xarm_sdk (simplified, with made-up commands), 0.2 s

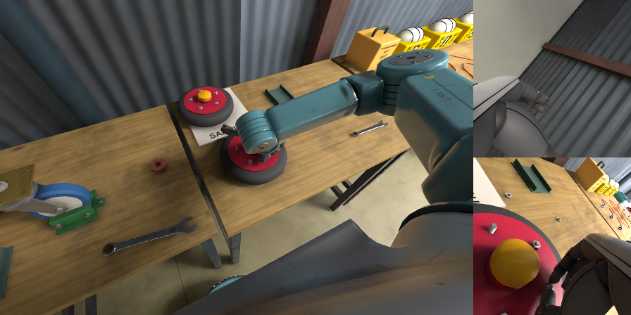R 411 -271 55, -1 0 -100, 36 -93 0, 3, tips 18 34 106, 18 60 108, 6 43 73. L 434 439 631, 100 -9 2, -8 -96 -26, 96, tips 15 12 123, 21 -106 124, 4 -106 125. Base. Head -25 54. Camera 134 -31 534, 53 -25 -81, -42 -91 0
right.set_servo_cartesian([411.4, -270.9, 55.2, -179.8, 0.3, 20.9])
right.set_gripper_position(29)
right.move_thumb(17.8, 33.5, 106.4)
right.move_index(18.3, 60.2, 108.2)
right.move_middle(6.4, 43.4, 73.5)
left.set_servo_cartesian([434.2, 438.7, 630.9, -84.8, -75.0, -100.0])
left.set_gripper_position(850)
left.move_thumb(15.1, 11.9, 123.1)
left.move_index(21.2, -105.6, 124.3)
left.move_middle(4.1, -106.2, 125.3)
base.move(0.0, 0.0, 0.0)
head.move(-25.1, 53.9)

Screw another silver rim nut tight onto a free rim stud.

right.set_servo_cartesian([412.3, -271.3, 56.2, -179.8, 0.3, 49.4])
right.set_gripper_position(44)
right.move_thumb(16.9, 32.8, 106.2)
right.move_index(18.2, 61.8, 108.2)
right.move_middle(6.3, 43.4, 74.1)
left.set_servo_cartesian([434.0, 438.2, 631.0, -84.8, -75.0, -100.0])
